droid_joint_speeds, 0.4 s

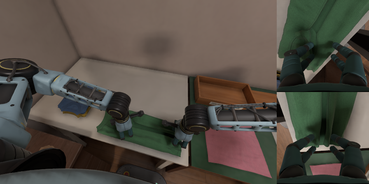R joints 99 39 -123 130 72 -65 95, 334 -120 49, 7 0 -100, 100 -2 7, 40, tips 19 -28 131, 19 28 131, -19 27 131, -19 -27 131. L joints 84 48 -110 135 69 -77 122, 303 131 55, 1 1 -100, -85 -53 -1, 46, tips 19 31 131, 19 -31 131, -19 -31 131, -19 31 131. Torso joints 680. Base. Head 14 52. Camera 127 19 594, 60 15 -78, 25 -97 0

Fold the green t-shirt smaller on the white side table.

[0.10, 0.07, 0.08, 0.08, 0.17, -0.07, -0.05, 0.64, 0.000, 0.000, 0.000, 0.000, 0.000, 0.000, 0.000, 0.000, 0.000, 0.000, 0.000, 0.000, 0.04, 0.02, 0.05, 0.03, 0.10, -0.04, -0.02, 0.60, 0.000, 0.000, 0.000, 0.000, 0.000, 0.000, 0.000, 0.000, 0.000, 0.000, 0.000, 0.000, 0.000, 0.000, 0.000, 0.000, 0.00, 0.00]
